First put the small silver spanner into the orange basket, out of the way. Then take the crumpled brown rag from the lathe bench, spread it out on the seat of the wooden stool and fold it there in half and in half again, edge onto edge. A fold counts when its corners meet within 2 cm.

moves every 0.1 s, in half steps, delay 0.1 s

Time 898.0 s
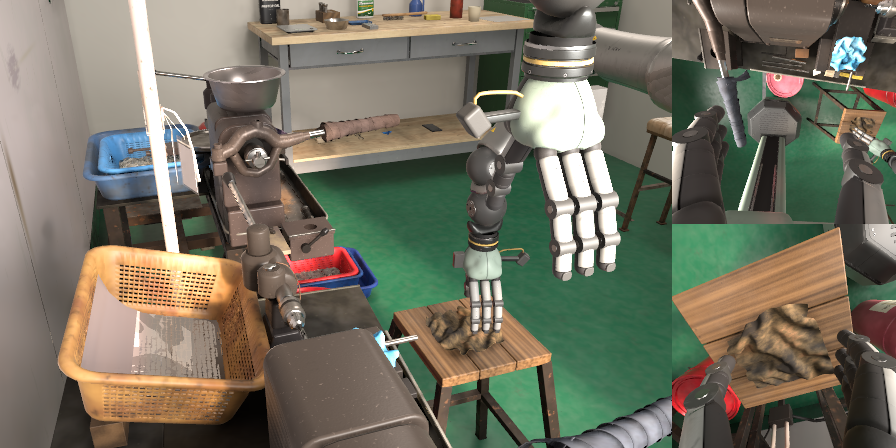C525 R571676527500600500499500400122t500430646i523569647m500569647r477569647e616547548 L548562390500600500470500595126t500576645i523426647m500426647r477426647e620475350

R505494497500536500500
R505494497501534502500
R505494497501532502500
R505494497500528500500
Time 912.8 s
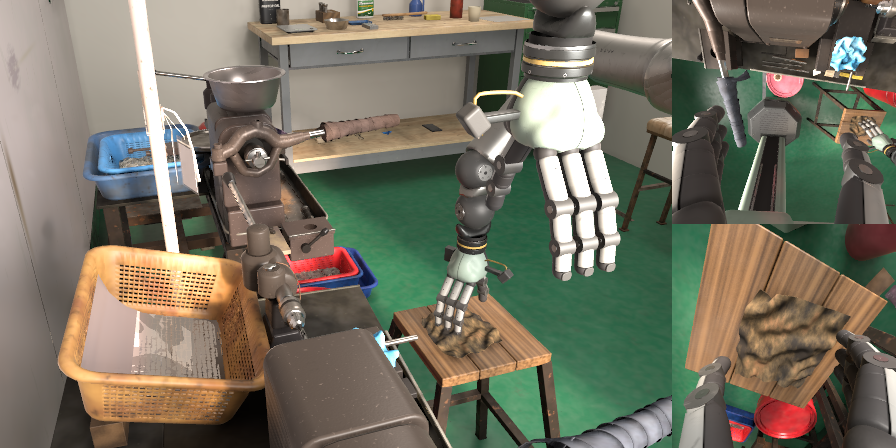C525 R566678526500600501428500430119t500429645i523567647m500566647r477567647e610548546 L548562390500600500470500595126t500576645i523426647m500426647r477426647e620475350

R505492492500536500500r500496500
R505490490500536500500t500503500r500498500
R505490490500536500500t500503500
R505492492500532500500t500504501i500499500m500498500r500498500
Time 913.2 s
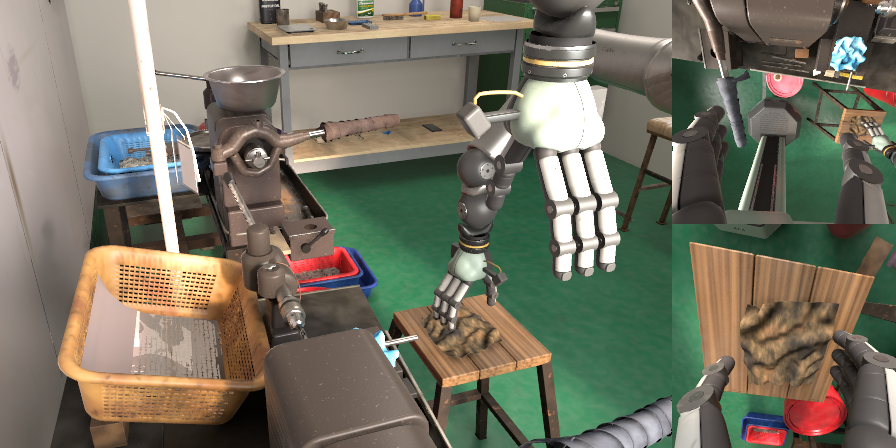C525 R566676525500600501412501453112t500433645i523563647m500563647r477563647e611547547 L548562390500600500470500595126t500576645i523426647m500426647r477426647e620475350

R505494492498528501500t500515503i500493501m500492501r500492501
R503496493498520501500t500501499i500501499m500500499r500500499
R502496496500514500500t500505500i500498500m500498500r500498500
Rt500495498i500504499m500504499r500504499
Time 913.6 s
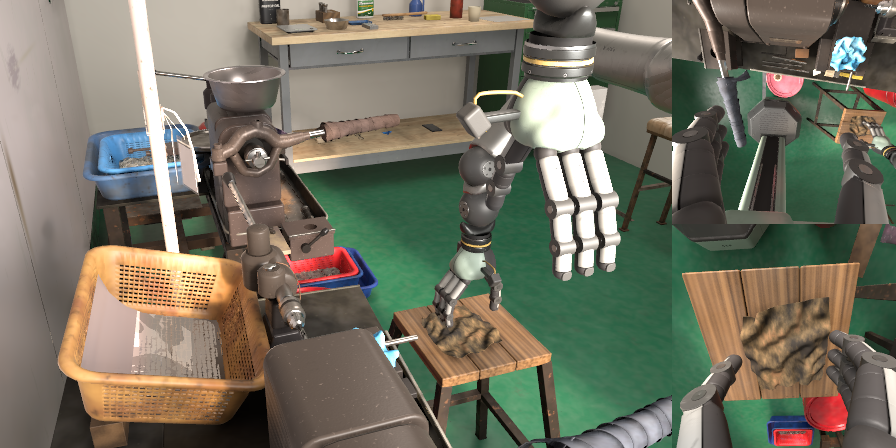C525 R567675524500600500405500468102t500440647i523560647m500560647r477559647e612547547 L548562390500600500470500595126t500576645i523426647m500426647r477426647e620475350

Rr500503500
hold
hold
R502500499500504500500t500497500i500502500m500503500r500502500
R501502502500510500500t500494500i500506500m500506500r500506500
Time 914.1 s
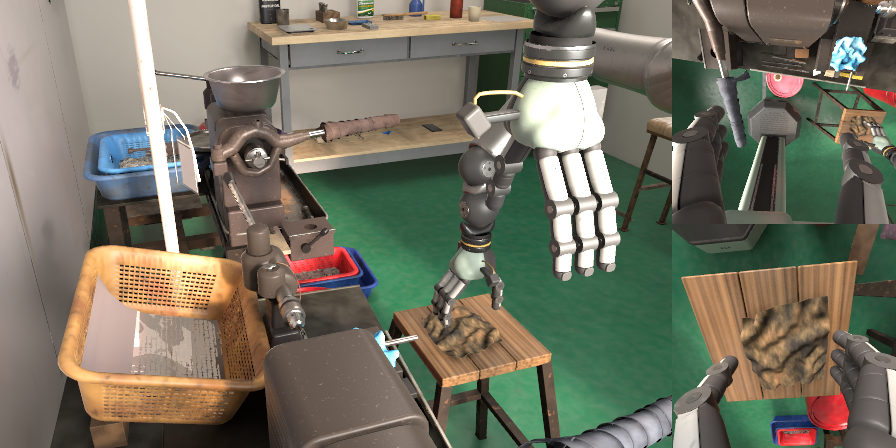C525 R567675524500600500405500470109t500436645i523563647m500562647r477563647e611547547 L548562390500600500470500595126t500576645i523426647m500426647r477426647e620475350

R500504504500518500500t500493500i500509500m500509500r500509500
R499506506500526500500t500492500i500509500m500510499r500509500
R497508507500532500500t500491499i500508499m500508499r500507499
R497510507500534500500i500504499r500504499
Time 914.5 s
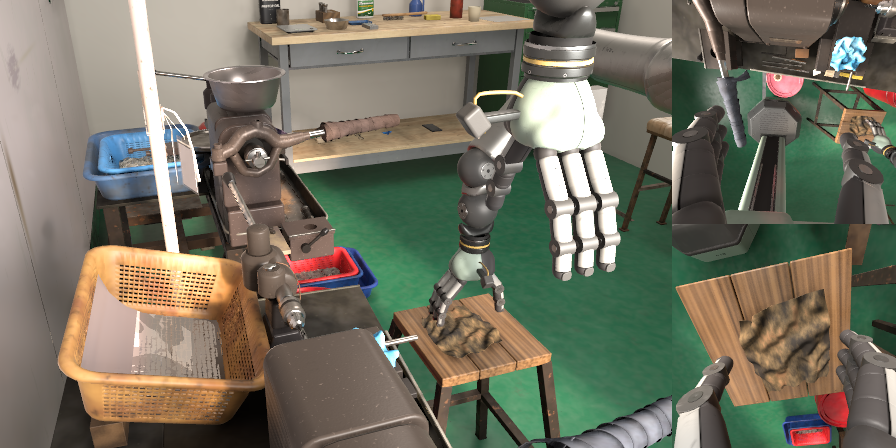C525 R566677524500600500402500482125t500429645i523572647m500572646r477572647e611547546 L548562390500600500470500595126t500576645i523426647m500426647r477426647e620475350

R497510507500536500500t500496499
R497510507501536502500
R497510507501534502500
R498510508500534500500
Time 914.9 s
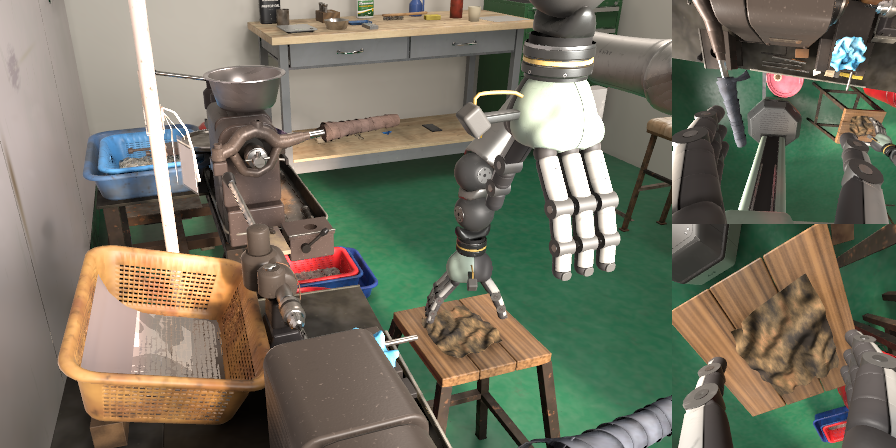C525 R565680526500600500401500513126t500423644i523576646m500576645r477576646e608549546 L548562390500600500470500595126t500576645i523426647m500426647r477426647e620475350

R498510508500536500500
R497512507500536500500
R496514505500530500500
R499518506500524500500
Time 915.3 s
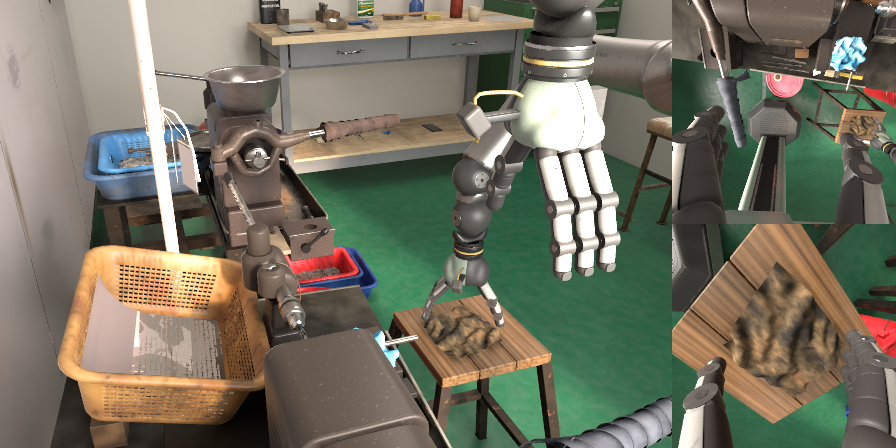C525 R564682528500600500407500536126t500422644i523576646m500576645r477576646e607550545 L548562390500600500470500595126t500576645i523426647m500426647r477426647e620475350

R499526503500516500500
R500532500
R502526499501502502500
R502516499
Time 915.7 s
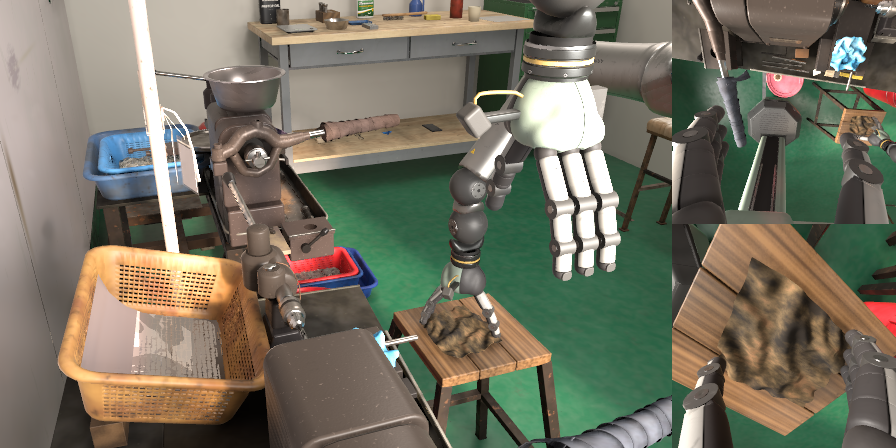C525 R564689529501600500412501547126t500422644i523576646m500576645r477576646e602553543 L548562390500600500470500595126t500576645i523426647m500426647r477426647e620475350

R502506499
hold
hold
Rm500499500
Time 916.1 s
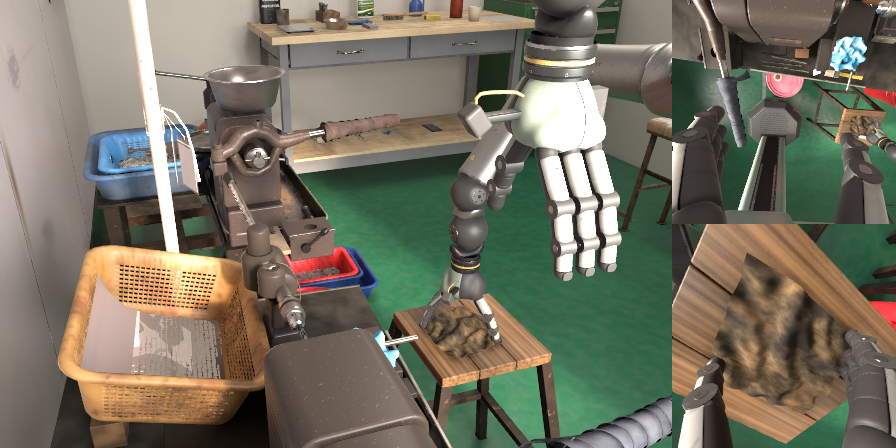C525 R564690529500600500412500548126t500422644i523576645m500577645r477576645e601554543 L549562390500600500470500595126t500576645i523426647m500426647r477426647e620475350

Ri500501500m500500499r500501500
R503504501t500497497i500505497m500504497r500504497
Rt500492494i500509494m500509494r500509494
R503506501t500488491i500513491m500513492r500513491
R502506499t500484488i500514490m500512492r500514490
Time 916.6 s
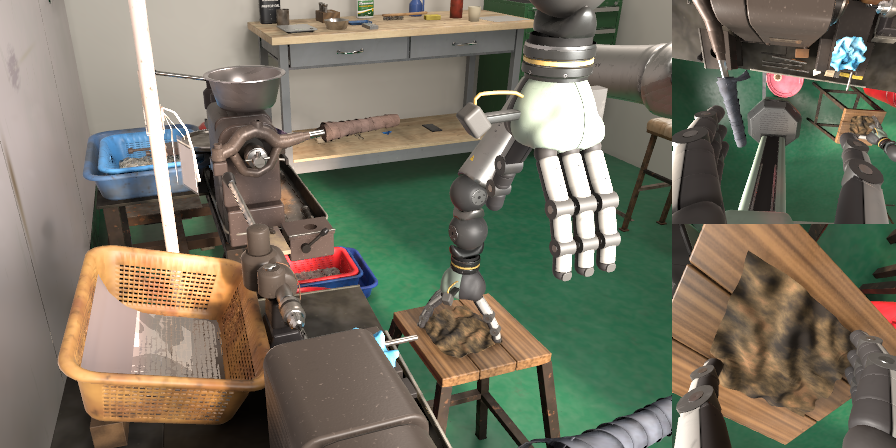C525 R564691529500600500412500548126t500418640i523581642m500581642r477581642e601554543 L548562390500600500470500595126t500576645i523426647m500426647r477426647e620475350

R502504499t500482485i500512492m500511493r500512492
R502504499i500511493m500511493r500511493
R502506499t500490491i500511493m500512492r500511493
R502508499t500495496
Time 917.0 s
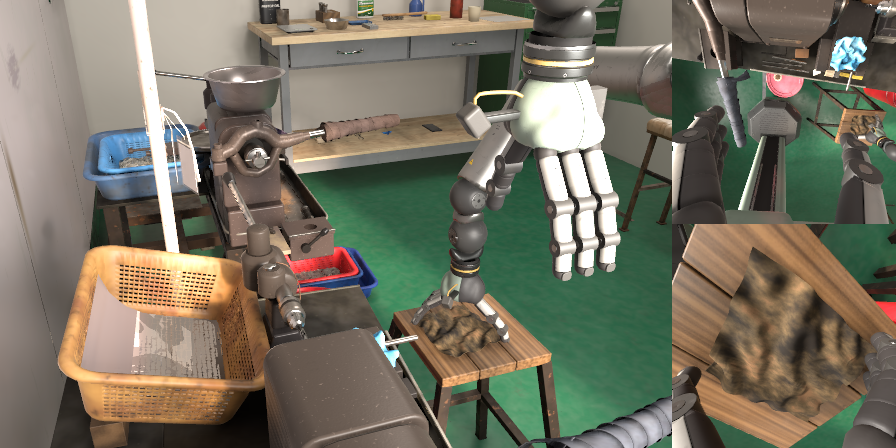C525 R564693529500600501412500548126t500400626i523598632m500597632r477598631e600555543 L548562390500600500470500595126t500576645i523426647m500426647r477426647e620475350

R502508499r500504497
R502508499t500498499m500503498
R502506499
hold
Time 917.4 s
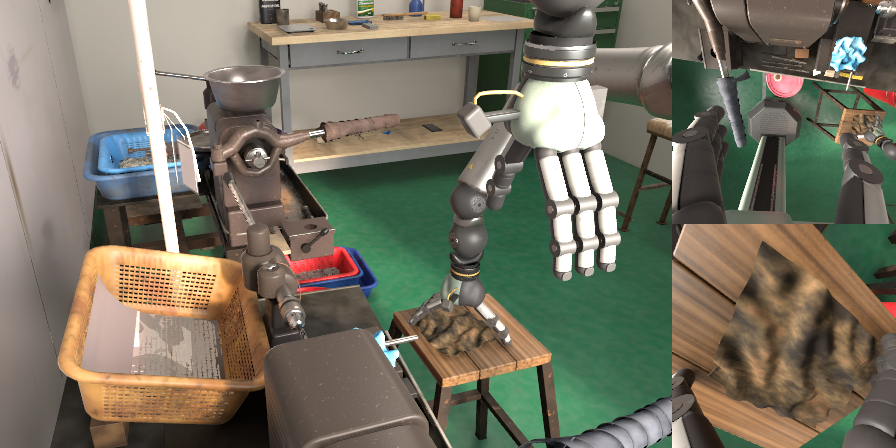C525 R564695529499600501412499548126t500398625i523601629m500603628r477601630e599556542 L549561390500600500470500595126t500576645i523426647m500426647r477426647e620475350

R502500499499500498500r500502499
hold
Rr500501499
hold
R502496499500500500500t500502502i500498501m500497502r500497502
R502486499499500498500t500505505i500494504m500493505r500494504
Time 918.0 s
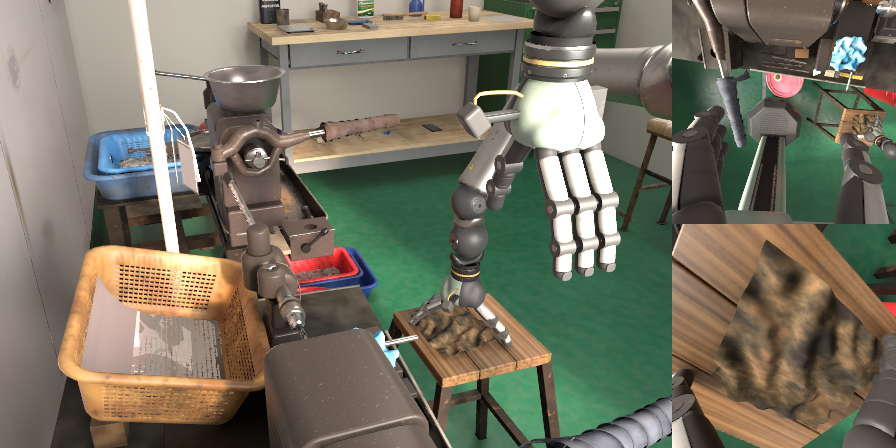C525 R564695529499600501412499548126t500397625i523602629m500603628r477602629e599556542 L548562390500600500470500595126t500576645i523426647m500426647r477426647e620475350

R503472501t500509508i500490506m500490506r500491506
R502454499t500511509i500489507m500488507r500489507
R503444498500498500500t500512510i500488508m500488508r500488508
R502446496500488500500t500512509i500489507m500488508r500489507
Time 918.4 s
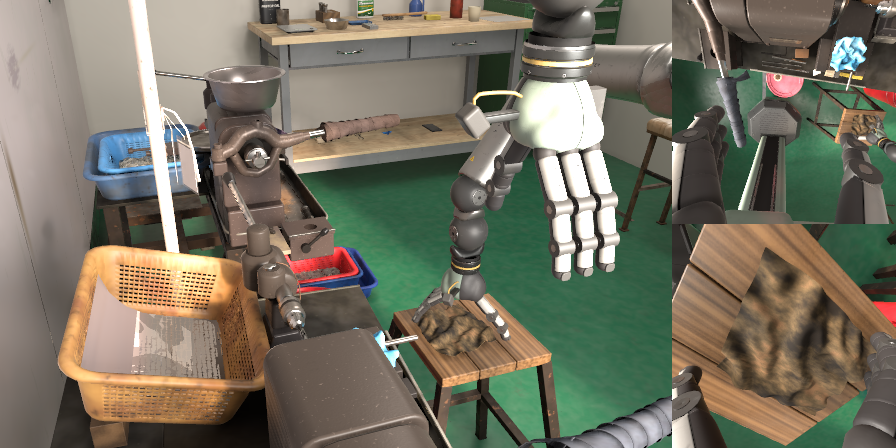C525 R564689529500600500412500548126t500404631i523593635m500593634r477594634e602553544 L548562390500600500470500595126t500576645i523426647m500426647r477426647e620475350

R504456495500478500500t500512508i500489507m500489508r500490506
R503470493500472500500t500512508i500489507m500488507r500490506
R505480492500468500500t500513507i500489506m500488506r500489507
R505486492500466500500t500512505i500489504m500488504r500489505
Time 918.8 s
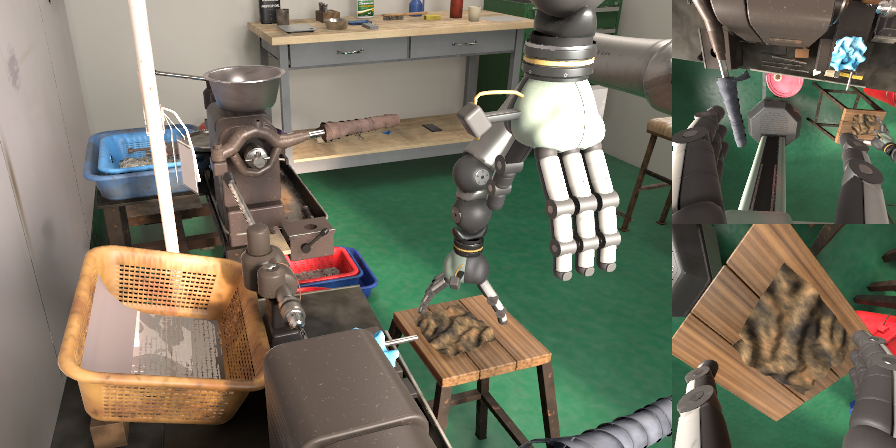C525 R564679528500600500405500531126t500418641i523579644m500579644r477580643e609548546 L548562390500600500470500595126t500576645i523426647m500426647r477426647e620475350

R505490492500466500500t500511503i500489502m500489502r500489503
R506492491500466500500t500507501i500489500m500490500r500489501
R505492492502466499500t500503500i500489500m500490500r500489500
R505492492500466500500t500503500i500496500m500496500r500490500
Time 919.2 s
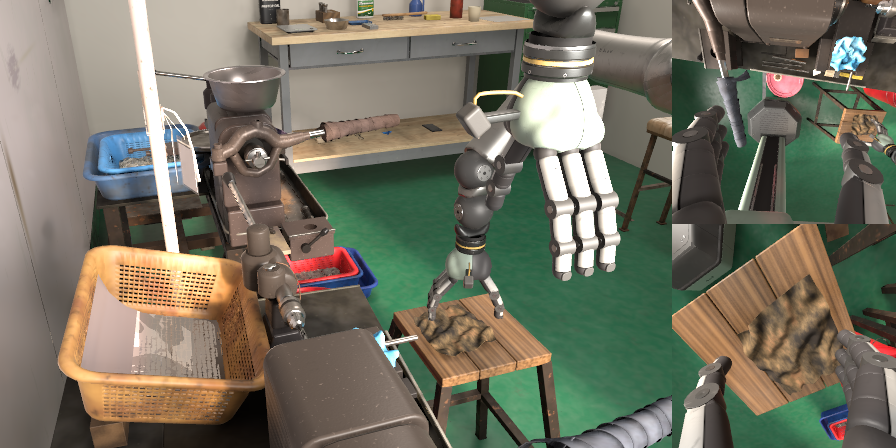C525 R565678526500600500400500505117t500430645i523564647m500564647r477566647e609547546 L548562390500600500470500595126t500576645i523426647m500426647r477426647e620475350

R505492492500466500500t500505500i500496500m500496500r500496500
R505490492500466500500t500509500i500497500m500497500r500497500
R505490492500468500500t500507501i500498500r500498500
R506492494500472500500t500515503i500491501m500491501r500490501
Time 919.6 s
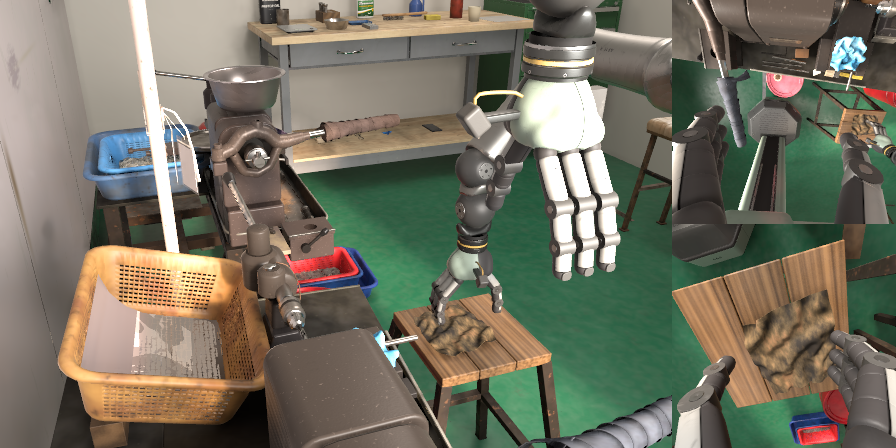C525 R566676525500600500402500482108t500434646i523560647m500560647r477560647e610547546 L548562390500600500470500595126t500576645i523426647m500426647r477426647e620475350

R504494495500476500500t500499499i500499500m500499500r500499500
R504494495500482500500t500501499
R502496496500488500500t500503499i500499500m500499500r500499500
Rt500514500i500493500m500493500r500493500
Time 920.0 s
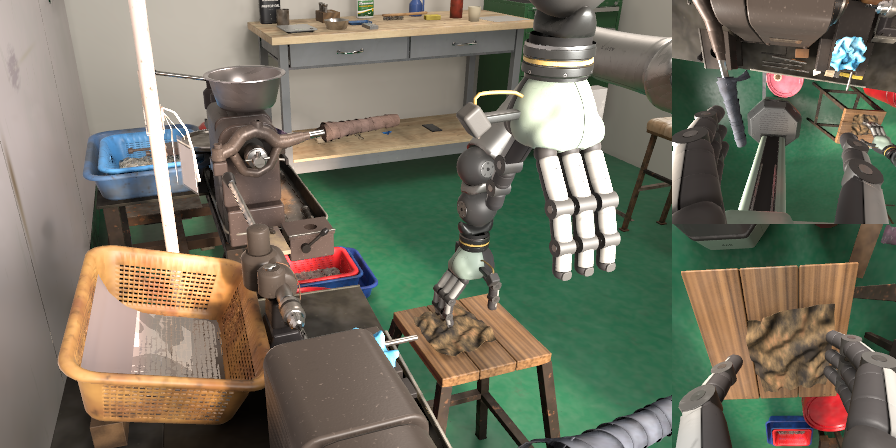C525 R566675524500600500407500463099t500440646i523557647m500557647r477557647e610546546 L548562390500600500470500595126t500576645i523426647m500426647r477426647e620475350

R502498499t500500499i500501500m500501500r500501500
hold
hold
R499502503t500501499i500496499m500496499r500496499
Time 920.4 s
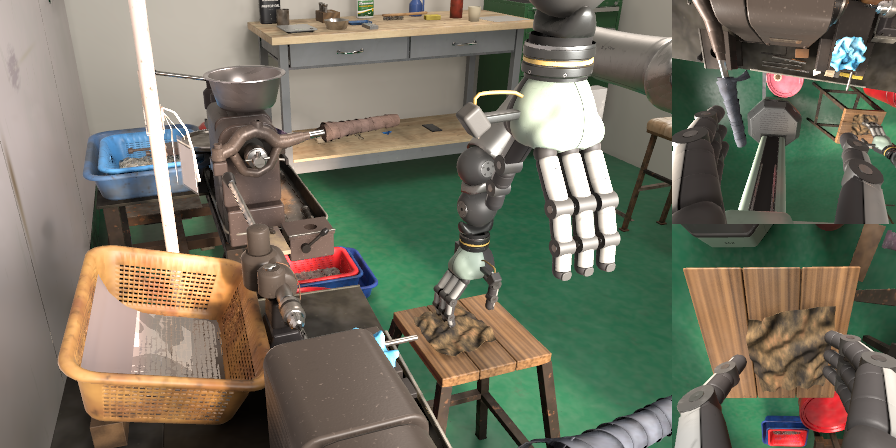C525 R566675524500600500407500462095t500443646i523556647m500556647r477556647e610546546 L548562390500600500470500595126t500576645i523426647m500426647r477426647e620475350

R495506508501500502500t500506499i500491499m500491499r500491499
R494508509t500510500i500489500m500489500r500489500
R491510508t500510500i500489500m500489500r500489500
R491510508498498501500t500508500i500489500m500489500r500489500
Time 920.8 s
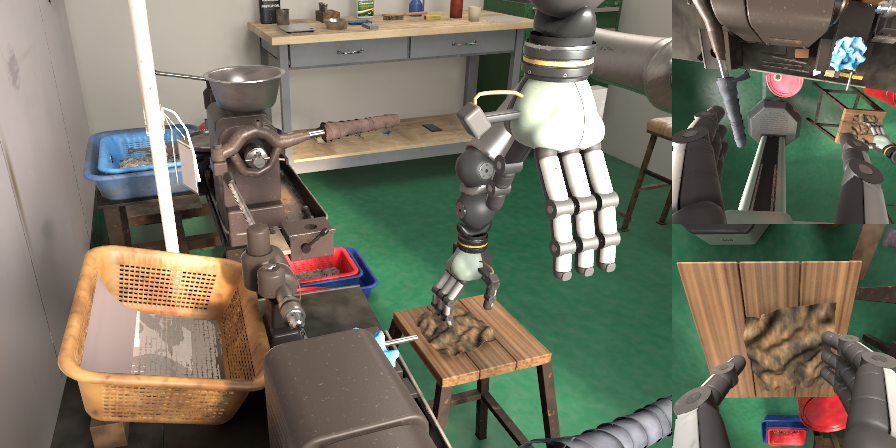C525 R565677525500600500407500462084t500447645i523549646m500549646r477549646e609547546 L548562390500600500470500595126t500576645i523426647m500426647r477426647e620475350

R493508507t500506500i500495500m500495500r500495500
R494508509t500506500i500495500m500495500r500495500
R494508509501500502500t500503500i500499500m500499500r500499500
R494510509t500503500i500495500m500495500r500495500
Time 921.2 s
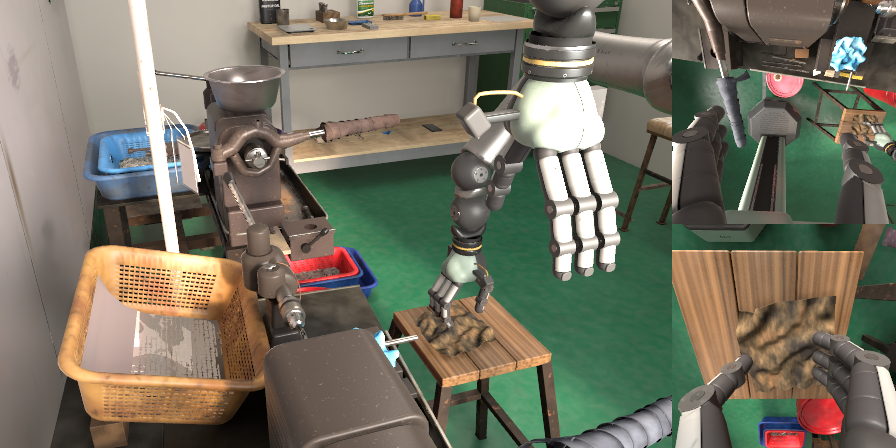C525 R563679527500600499408499461068t500455645i523540647m500540646r477540647e607548546 L548562390500600500470500595126t500576645i523426647m500426647r477426647e620475350

R493510507t500501500i500499500m500499500r500499500
R493510507t500504500i500499500m500499500r500499500
R494510506t500508500i500497500m500496500r500496500
R496512505t500516498i500492499m500492499r500492499
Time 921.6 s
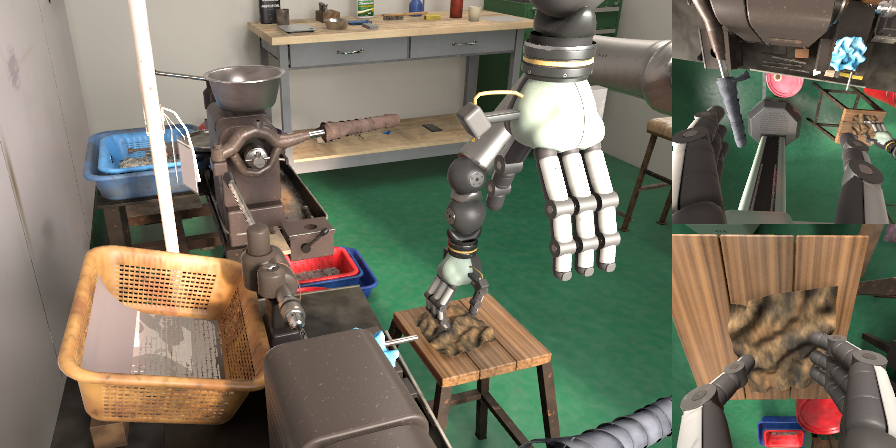C525 R561682529499600500408499462062t500458645i523538647m500538647r477538647e605550545 L548562390500600500470500595126t500576645i523426647m500426647r477426647e620475350

R498512504499498503500t500501500i500501500m500501500r500501500
R500514500i500503500m500503500r500503500
R501514502
R500514500
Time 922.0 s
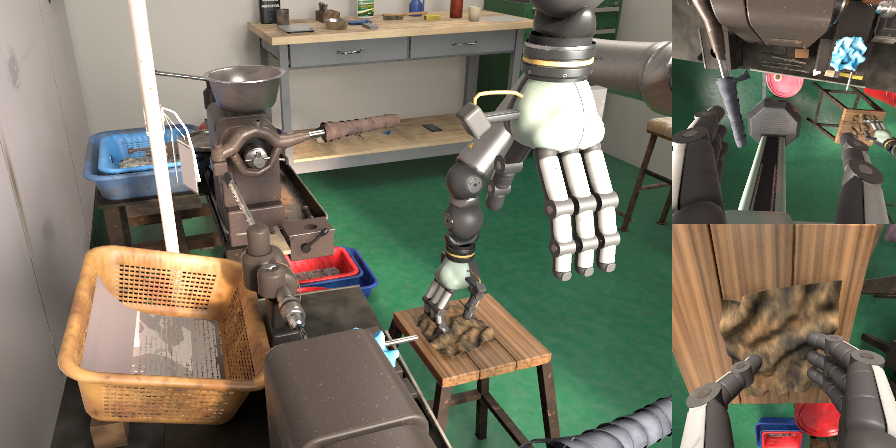C525 R560685530498600499408498461054t500464645i523536646m500536646r477536646e604551544 L548562390500600500470500595126t500576645i523426647m500426647r477426647e620475350

R502514499
R502514499
R502512499
R502508499
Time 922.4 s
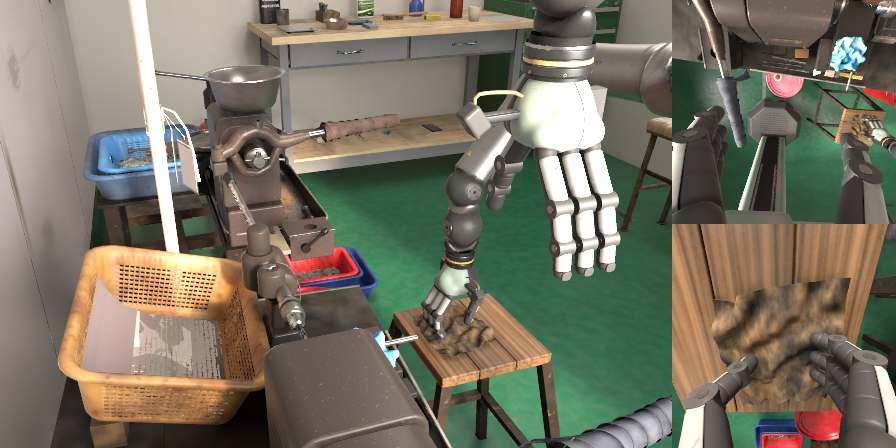C525 R560689530498600500408498461059t500460645i523538646m500537646r477537646e602553543 L548562390500600500470500595126t500576645i523426647m500426647r477426647e620475350

R502502499
R502502499500500500500
hold
hold
